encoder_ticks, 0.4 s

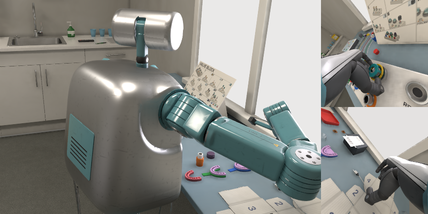R joints 57 76 -50 132 53 -74 55, 450 -309 164, 0 0 -100, 100 0 0, 35, tips 15 12 111, 15 82 112, 6 44 74. L joints 46 56 -28 73 35 -69 47, 567 566 73, 0 0 -100, -74 -68 0, 27, tips 16 -18 107, 16 -76 108, 6 -45 64. Torso joints 284. Base. Camera -468 -840 716, 56 75 -36, 81 -58 3
2699,2912,1477,3552,2654,1210,2679,35,15,12,111,15,82,112,6,44,74,2572,2689,1727,2879,2442,1268,2583,27,16,-18,107,16,-76,108,6,-45,64,284,0,0,2048

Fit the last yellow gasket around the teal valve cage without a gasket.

2699,2912,1477,3552,2654,1210,2679,35,15,13,111,15,82,112,6,44,73,2572,2689,1727,2879,2442,1268,2583,32,16,-13,109,16,-80,110,6,-44,66,284,0,0,2048
